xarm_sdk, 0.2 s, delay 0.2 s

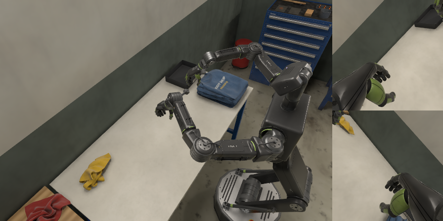R 584 -148 301, -8 -3 -100, 97 23 -9, 42, tips 15 19 124, 21 75 125, 3 76 125, -13 76 122, -28 77 110. L 599 183 305, -8 2 -100, -95 29 8, 41, tips 15 -19 124, 21 -75 126, 4 -75 126, -13 -76 122, -28 -78 109. Base. Camera 110 934 1294, 38 -57 -73, -87 -50 -6
right.set_servo_cartesian([584.0, -147.6, 300.8, -175.1, 0.4, 103.1])
right.set_gripper_position(369)
right.move_thumb(14.9, 18.6, 124.1)
right.move_index(21.1, 75.0, 125.3)
right.move_middle(3.5, 75.5, 125.2)
right.move_ring(-12.9, 75.6, 122.0)
right.move_little(-27.9, 77.0, 109.6)
left.set_servo_cartesian([599.1, 182.6, 305.1, 175.5, -0.1, -107.1])
left.set_gripper_position(364)
left.move_thumb(14.8, -19.0, 124.1)
left.move_index(21.2, -75.1, 125.6)
left.move_middle(3.6, -75.1, 125.7)
left.move_ring(-12.8, -75.5, 121.6)
left.move_little(-27.5, -77.6, 109.4)
base.move(0.0, 0.0, 0.0)

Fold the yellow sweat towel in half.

right.set_servo_cartesian([584.7, -146.5, 300.5, -175.0, 0.5, 103.1])
right.set_gripper_position(367)
right.move_thumb(15.1, 18.9, 124.1)
right.move_index(21.1, 75.1, 125.3)
right.move_middle(3.5, 75.6, 125.1)
right.move_ring(-12.9, 75.7, 122.0)
right.move_little(-27.9, 76.3, 109.6)
left.set_servo_cartesian([599.9, 184.1, 304.5, 175.5, -0.2, -107.1])
left.set_gripper_position(366)
left.move_thumb(15.5, -19.2, 124.1)
left.move_index(21.2, -75.0, 125.5)
left.move_middle(3.7, -74.7, 125.7)
left.move_ring(-12.8, -75.6, 121.6)
base.move(50.1, 74.3, 1.2)
